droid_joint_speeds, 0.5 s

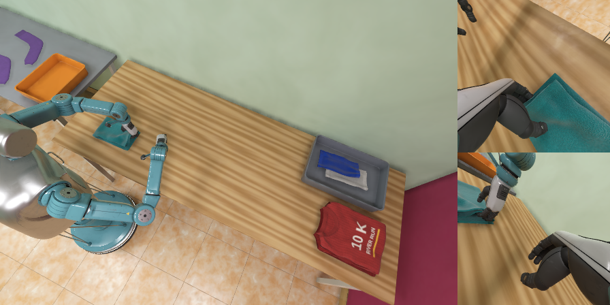R joints 50 49 -34 102 70 -62 -9, 564 -228 123, 13 12 -98, 73 66 18, 31, tips 15 24 124, 21 70 126, 4 70 125. L joints 80 8 -78 72 70 -88 -13, 503 35 47, -15 52 -84, -23 81 54, 37, tips 15 -20 125, 21 -73 125, 4 -73 125. Torso joints 263. Base. Camera 263 -820 1296, 39 22 -90, 62 -78 8

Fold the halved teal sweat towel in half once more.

[0.00, 0.00, 0.00, 0.00, 0.00, 0.00, 0.00, 0.68, 0.000, 0.000, 0.000, 0.000, 0.000, 0.000, 0.000, 0.000, 0.000, 0.00, -0.12, 0.03, -0.14, -0.02, 0.08, -0.03, 0.61, 0.000, 0.000, 0.000, 0.000, 0.000, 0.000, 0.000, 0.000, 0.000, 0.000, 0.000, 0.000, 0.000]
